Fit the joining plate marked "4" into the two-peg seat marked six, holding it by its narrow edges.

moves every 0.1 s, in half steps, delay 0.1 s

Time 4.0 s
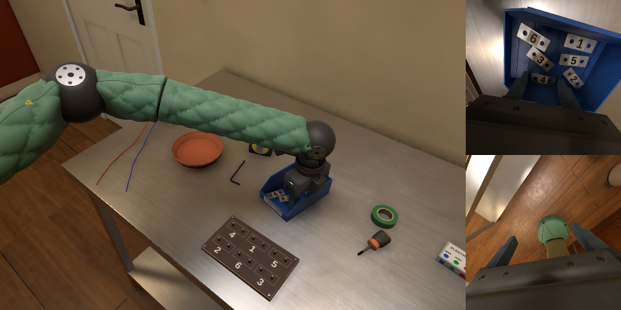C542 R474619259500600500529500404110e512582141 L546676386500600500580500560057e422588385

L498498499
L498496496501500498484
L498496496
L498496499500500500500
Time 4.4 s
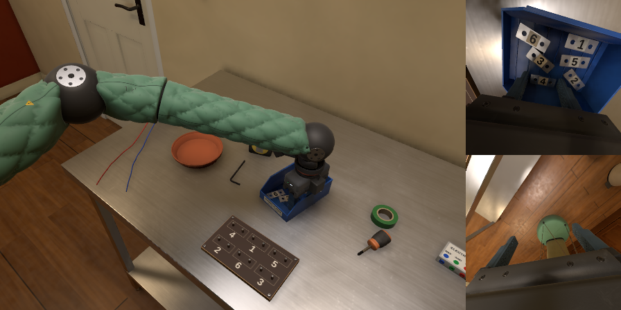C542 R474619259500600500529500404110e512582141 L546677386501600500580499560054e421588385

hold
hold
L498494496
hold
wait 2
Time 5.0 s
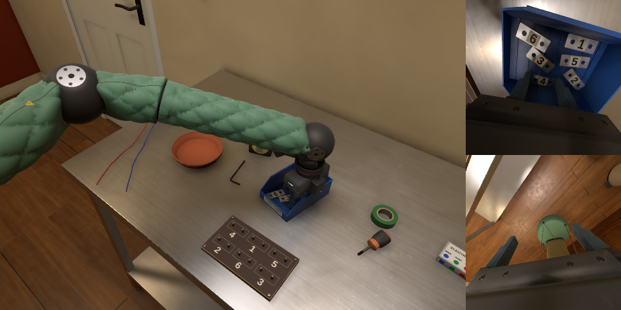C542 R474619259500600500529500404110e512582141 L546677385500600500580500560049e422588385

hold
hold
hold
L498496496
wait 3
L498476499
L498454499e516494487
L497426498e512478486
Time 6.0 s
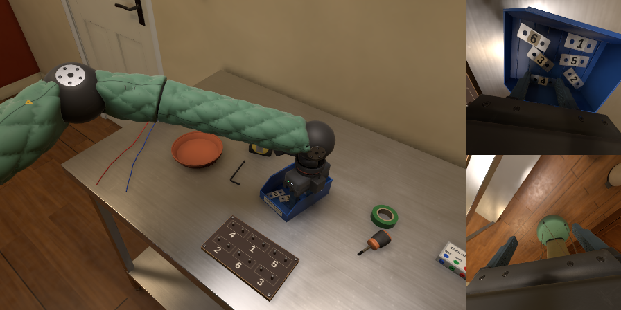C542 R474619259500600500529500404110e512582141 L546673386500600500580500560049e421586385

L492412494500504500500e505472489
L472418473500524500500e489476502
L448440449500548500500e472482515
L433472433502564501500e466494520
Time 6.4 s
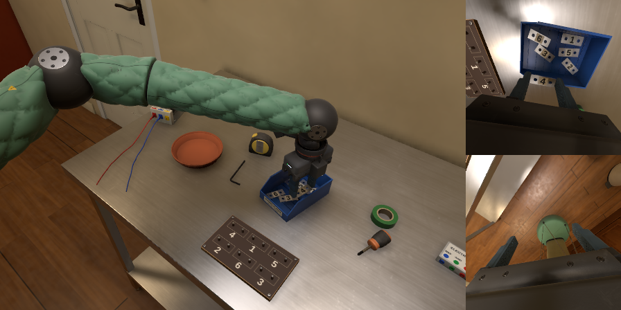C542 R474619259500600500529500404110e512582141 L541658381501600500589499546049e414579387

L427490424499572502500e466500520
L426502421499574502500e469506520
L426502421499572502500e470508518
L426504418499574502500e474510516
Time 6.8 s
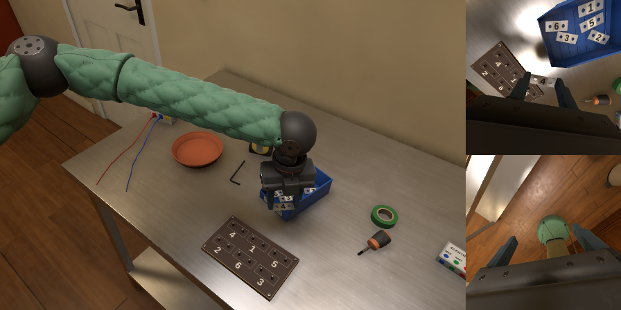C542 R474619259500600500529500404110e512582141 L526657365501600500600499496049e404577393

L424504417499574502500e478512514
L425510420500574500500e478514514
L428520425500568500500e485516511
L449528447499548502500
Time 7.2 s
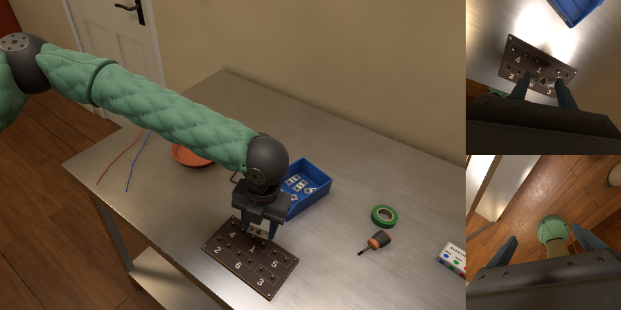C542 R474619259500600500529500404110e512582141 L512660350501600501586499448049e396579396

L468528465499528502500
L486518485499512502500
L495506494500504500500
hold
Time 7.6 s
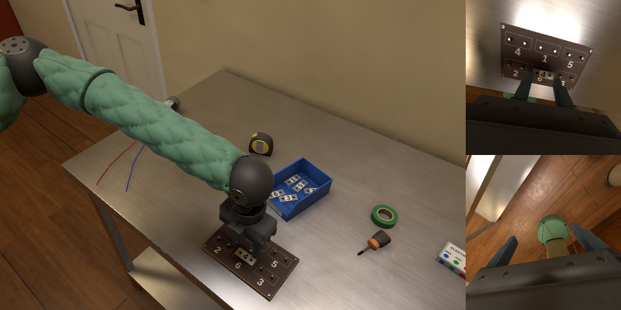C542 R474619259500600500529500404110e512582141 L508665345500600500578500437041e395581397

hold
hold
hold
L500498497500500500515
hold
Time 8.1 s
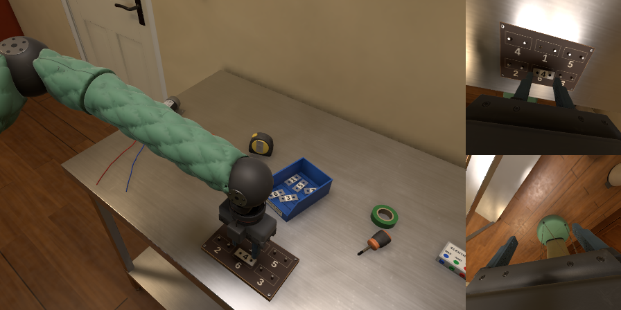C542 R474619259500600500529500404110e512582141 L508665345500600500578500437041e395581397

hold
hold
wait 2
L497500498
L498512496500498500500
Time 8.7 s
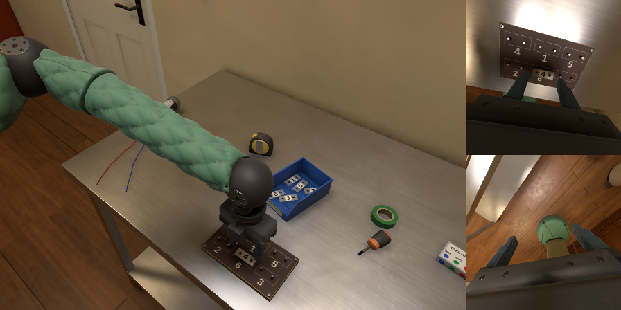C542 R474619259500600500529500404110e512582141 L508665345500600500578500437056e395581397

L496522495
L496528495500498500500
L498526496500498500500
L498520496
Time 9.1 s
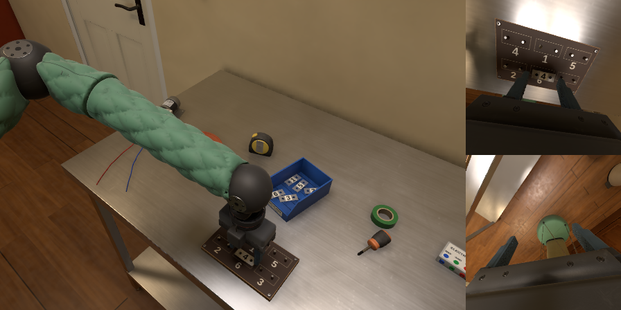C542 R474619259500600500529500404110e512582141 L508670345500600500579500438056e396583397

L498512496
hold
hold
hold
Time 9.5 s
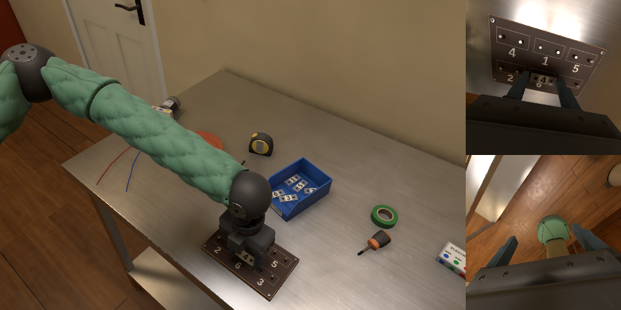C542 R474619259500600500529500404110e512582141 L508673344500600500579500438056e397584397

L498496499500500500486
hold
hold
hold
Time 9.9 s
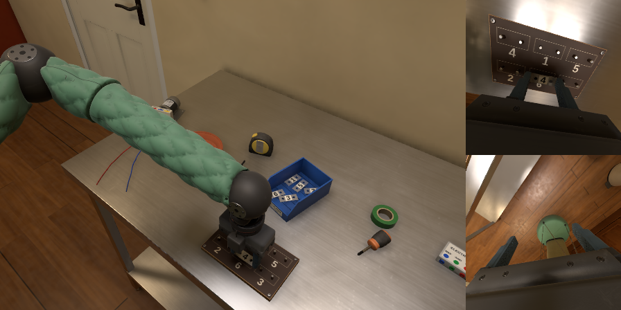C542 R474619259500600500529500404110e512582141 L508673345500600499579500438049e397584397

hold
L500496497500500500492
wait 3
L498494499
L496492499
L494492501501502498500
L493494503501504498500
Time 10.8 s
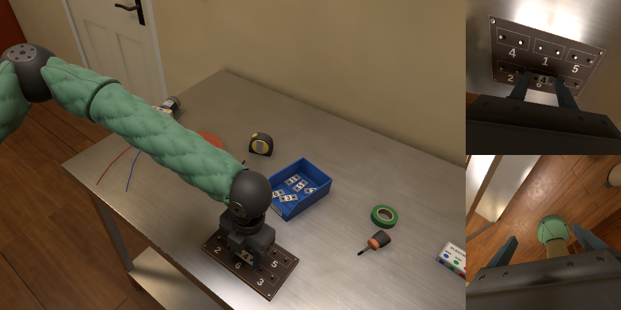C542 R474619259500600500529500404110e512582141 L507672345500600499579500438049e396584398

L496496502500504500500
hold
hold
hold
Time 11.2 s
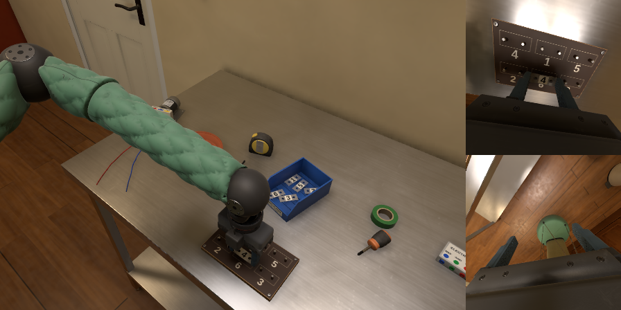C542 R474619259500600500529500404110e512582141 L507672345500600499577500437049e396584398

L498502496e517500493
L498510496
L498514499
L498516499
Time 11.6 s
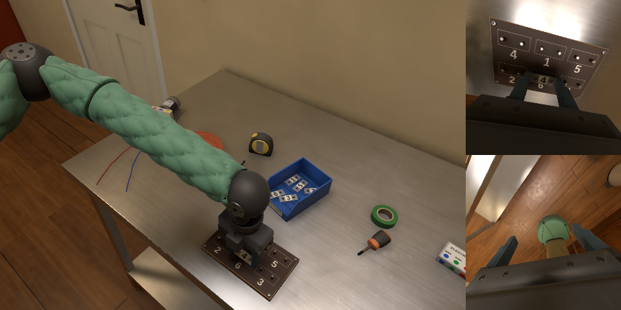C542 R474619259500600500529500404110e512582141 L507674345500600500577500437049e396584398

hold
hold
hold
L498498496500502500510
L498498496500500500507
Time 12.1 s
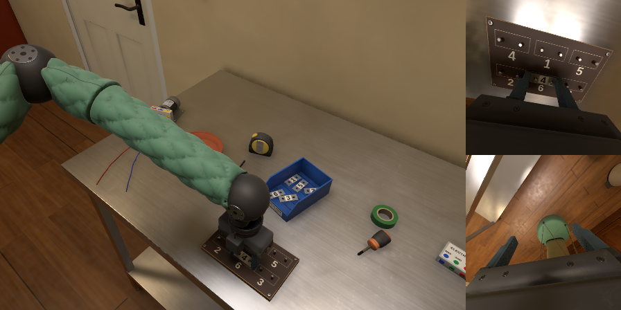C542 R474619259500600500529500404110e512582141 L507675345500600500577500436054e397585398

L498498499500500500500
L498498499
L498490499
L498472499
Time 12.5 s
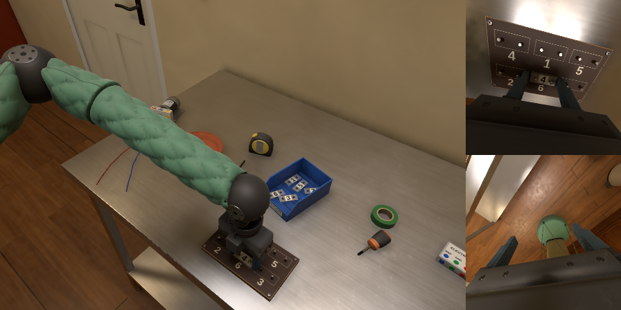C542 R474619259500600500529500404110e512582141 L507675345500600500577500436056e396585398

L500448497500500500516
L498426496e502474494
L498414496500500500529e500468493
L498414496e503472492
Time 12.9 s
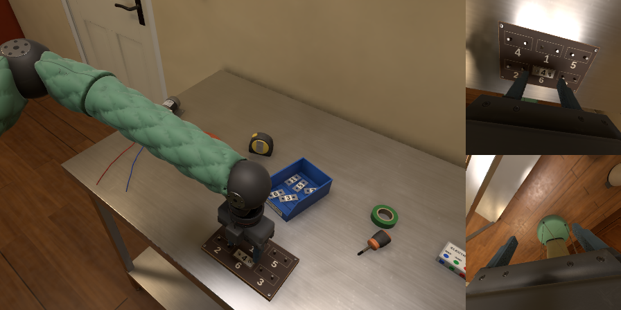C542 R474619259500600500529500404110e512582141 L507660345500600499577500436085e394580398

L498432499502500501511
L500452497
L500476497
L500486497
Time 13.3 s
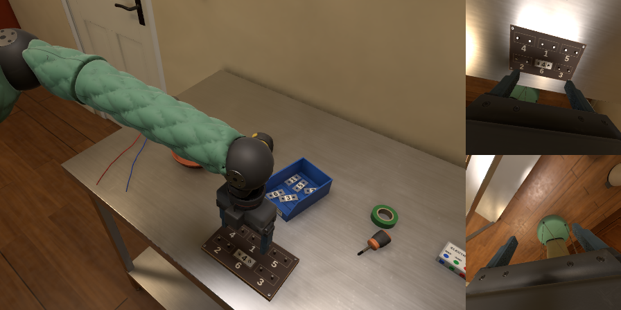C542 R474619259500600500529500404110e512582141 L507652345500600500577500436090e393576397

hold
hold
hold
L498496499
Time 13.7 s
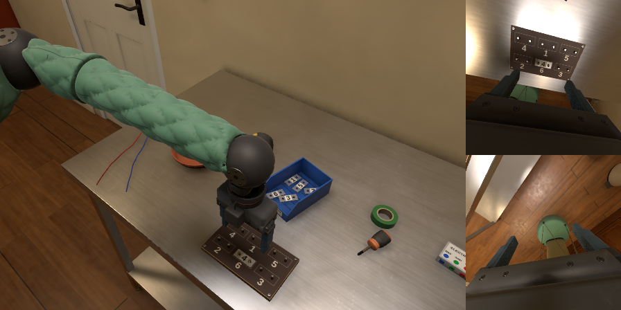C542 R474619259500600500529500404110e512582141 L507652345500600500577500436090e393576397

hold
hold
hold
hold
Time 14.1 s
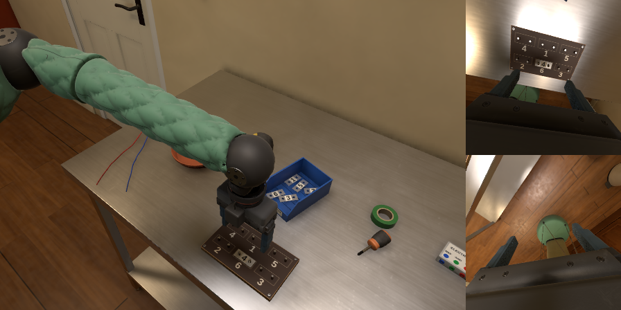C542 R474619259500600500529500404110e512582141 L507652345500600500577500436090e393576397

done
